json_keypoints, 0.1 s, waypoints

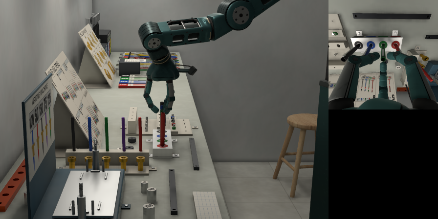R 232 469 140, 0 0 -100, -55 84 0, 21, tips 0 -19 153, 17 10 153, -16 9 153. Base. Camera -1227 1226 564, 86 -45 -25, -46 -89 1
{"arm": {"points": [231.4, 468.5, 259.7, 242.8, 451.7, 139.7, 220.3, 486.2, 139.8], "thumb": [0.0, -18.9, 152.5], "index": [16.6, 9.6, 152.6], "middle": [-16.2, 9.3, 152.6]}, "base": [0.0, 0.0, 0.000]}

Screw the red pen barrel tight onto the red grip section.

{"arm": {"points": [231.2, 468.4, 276.6, 247.2, 456.2, 156.6, 215.3, 481.5, 156.7], "thumb": [0.0, -19.1, 152.5], "index": [16.0, 9.5, 152.6], "middle": [-17.2, 9.3, 152.6]}}
